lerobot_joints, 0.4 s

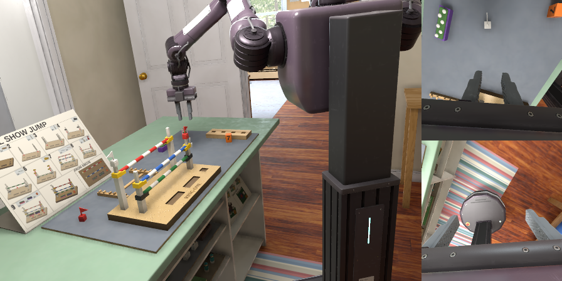R joints 122 36 -106 113 -84 25 165, 420 -136 1099, 0 0 -100, 0 -100 0, 110. L joints 124 -6 132 99 48 28 -19, 466 413 992, 1 0 -100, -32 -95 0, 32. Torso joints 765. Base. Camera -910 471 1379, 93 -10 -34, -15 -98 -11
{"right_j1.pos": 122.0, "right_j2.pos": 36.2, "right_j3.pos": -105.9, "right_j4.pos": 113.3, "right_j5.pos": -83.5, "right_j6.pos": 24.8, "right_j7.pos": 164.9, "right_grip.pos": 100, "left_j1.pos": 123.8, "left_j2.pos": -6.0, "left_j3.pos": 132.3, "left_j4.pos": 98.7, "left_j5.pos": 48.3, "left_j6.pos": 27.8, "left_j7.pos": -18.6, "left_grip.pos": 29, "t1.pos": 765.1, "forward.pos": 0.0, "left.pos": 0.0, "turn_left.pos": 0.0}

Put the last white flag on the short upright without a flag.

{"right_j1.pos": 122.1, "right_j2.pos": 36.2, "right_j3.pos": -105.8, "right_j4.pos": 113.5, "right_j5.pos": -83.5, "right_j6.pos": 24.8, "right_j7.pos": 165.1, "right_grip.pos": 100, "left_j1.pos": 107.5, "left_j2.pos": -4.0, "left_j3.pos": 129.9, "left_j4.pos": 76.1, "left_j5.pos": 56.2, "left_j6.pos": 25.6, "left_j7.pos": 3.6, "left_grip.pos": 29, "t1.pos": 765.2, "forward.pos": 0.0, "left.pos": 0.0, "turn_left.pos": 0.0}
